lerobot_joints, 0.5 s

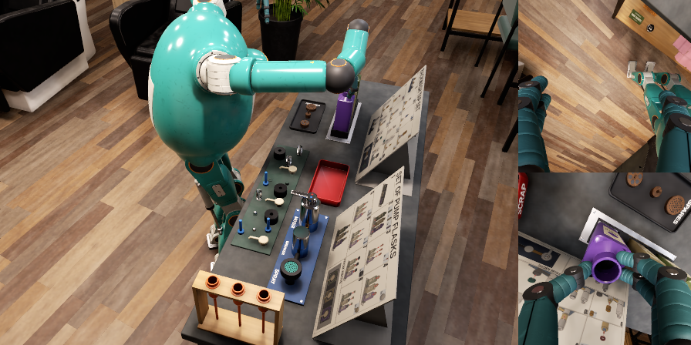R joints 95 45 -73 91 -84 89 153, 480 -85 995, 0 2 -100, -5 100 2, 26, tips 0 -22 145, 12 21 146, -12 23 146. L joints 112 121 -92 127 -69 95 -62, 268 429 1086, -1 -1 -100, 0 -100 1, 126, tips 0 75 145, 12 -74 147, -12 -74 147. Torso joints 484. Base. Camera -79 -1364 1866, 13 72 -69, 98 -18 0
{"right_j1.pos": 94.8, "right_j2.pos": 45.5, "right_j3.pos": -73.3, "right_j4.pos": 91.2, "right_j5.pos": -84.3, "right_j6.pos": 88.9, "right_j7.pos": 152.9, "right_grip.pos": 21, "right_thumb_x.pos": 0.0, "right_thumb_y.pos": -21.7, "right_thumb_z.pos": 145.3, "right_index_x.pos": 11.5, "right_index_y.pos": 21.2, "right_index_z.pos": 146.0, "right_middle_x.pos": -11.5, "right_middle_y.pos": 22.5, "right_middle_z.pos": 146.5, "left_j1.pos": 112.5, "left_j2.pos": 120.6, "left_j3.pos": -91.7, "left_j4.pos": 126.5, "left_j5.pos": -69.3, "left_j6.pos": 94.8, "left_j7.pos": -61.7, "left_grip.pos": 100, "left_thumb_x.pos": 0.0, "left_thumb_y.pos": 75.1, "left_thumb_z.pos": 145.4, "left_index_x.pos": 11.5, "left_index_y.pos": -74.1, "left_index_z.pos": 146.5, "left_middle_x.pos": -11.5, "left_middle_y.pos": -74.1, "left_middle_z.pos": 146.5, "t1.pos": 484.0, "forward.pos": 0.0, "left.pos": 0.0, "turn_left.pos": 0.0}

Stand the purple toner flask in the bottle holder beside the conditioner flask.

{"right_j1.pos": 93.8, "right_j2.pos": 45.2, "right_j3.pos": -73.9, "right_j4.pos": 91.3, "right_j5.pos": -85.3, "right_j6.pos": 87.9, "right_j7.pos": 152.9, "right_grip.pos": 9, "right_thumb_x.pos": 0.0, "right_thumb_y.pos": -8.5, "right_thumb_z.pos": 141.0, "right_index_x.pos": 11.5, "right_index_y.pos": 12.7, "right_index_z.pos": 143.6, "right_middle_x.pos": -11.5, "right_middle_y.pos": 11.2, "right_middle_z.pos": 143.3, "left_j1.pos": 112.5, "left_j2.pos": 120.6, "left_j3.pos": -91.7, "left_j4.pos": 126.5, "left_j5.pos": -69.3, "left_j6.pos": 94.8, "left_j7.pos": -61.7, "left_grip.pos": 100, "left_thumb_x.pos": 0.0, "left_thumb_y.pos": 75.1, "left_thumb_z.pos": 145.4, "left_index_x.pos": 11.5, "left_index_y.pos": -74.1, "left_index_z.pos": 146.5, "left_middle_x.pos": -11.5, "left_middle_y.pos": -74.1, "left_middle_z.pos": 146.5, "t1.pos": 484.0, "forward.pos": 0.0, "left.pos": 0.0, "turn_left.pos": 0.0}
